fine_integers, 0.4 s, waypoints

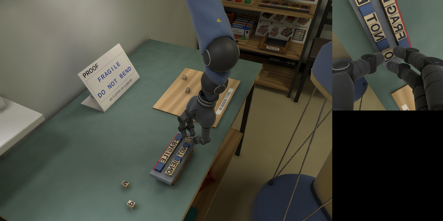R 635 -43 96, 20 -14 -97, 43 -88 22, 9, tips 0 -18 175, 15 19 178, -15 9 175. Camera 783 595 797, -7 -75 -66, -99 14 -4
63466,-4304,9602,28654,6781,2461,881,0,-1755,17514,1517,1896,17826,-1517,856,17511

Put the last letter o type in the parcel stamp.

63227,-4149,8608,28655,6917,2332,0,0,-1023,17219,1517,596,17426,-1517,883,17514
